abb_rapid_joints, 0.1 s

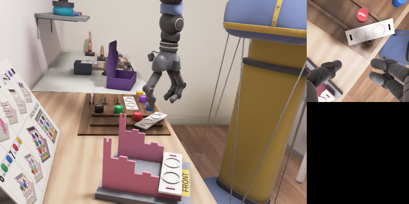R joints 92 28 -122 115 -62 -10 -2, 605 -103 916, -1 -1 -100, -100 6 1, 59, tips 0 -47 175, 15 35 162, -15 35 162. Torso joints 879. Base. Camera 1212 423 1198, -69 -64 -34, -71 70 10
MoveAbsJ [92.2,27.6,-121.6,115.0,-62.0,-10.3,-2.4], vmax, fine, tool0;
g_MoveTo 59.3;
Set_thumb [0.0,-47.3,174.9];
Set_index [15.2,34.6,162.2];
Set_middle [-15.2,34.5,162.1];
Set_torso [879.2];
Set_base [0.0,0.0,0.0];

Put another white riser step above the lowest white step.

MoveAbsJ [92.4,31.4,-124.6,119.1,-60.3,-12.9,-11.6], vmax, fine, tool0;
g_MoveTo 48.0;
Set_thumb [0.0,-35.3,158.9];
Set_index [15.2,33.6,160.6];
Set_middle [-15.2,33.5,160.6];
Set_torso [880.3];
